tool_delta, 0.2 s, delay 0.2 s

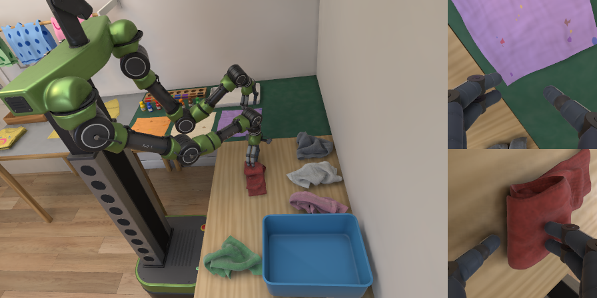R -30 1027 1029, -18 86 -47, -32 -51 -80, 53, tips 0 -36 145, 12 34 147, -12 34 146. L -10 912 1335, 0 100 0, 64 0 77, 49, tips 0 34 145, 12 -32 147, -12 -33 147. Base. Camera 1062, -11 66 74, 99 17 0

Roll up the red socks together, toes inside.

R500498503499500500502t500498501i500500500m500500500 L500500500500500500501t500500500i500500500m500501500 B500500500
